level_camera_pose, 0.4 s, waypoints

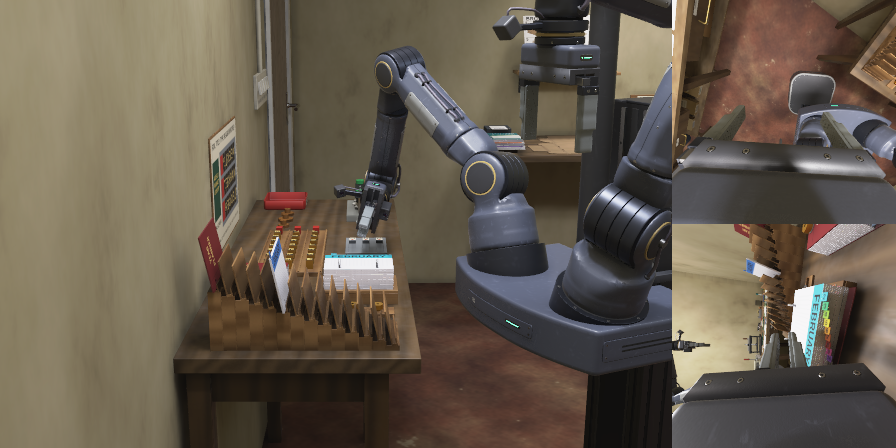R 55 486 1820, -22 28 -93, -17 93 32, 13. L 290 175 1116, 0 100 0, -37 0 93, 110. Base. Camera 619, 0 25 97, 100 1 0
R514622705478528407483593532013 L572544529500600500463500593110 B500500500

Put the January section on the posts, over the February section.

R502613687500547412453578541013
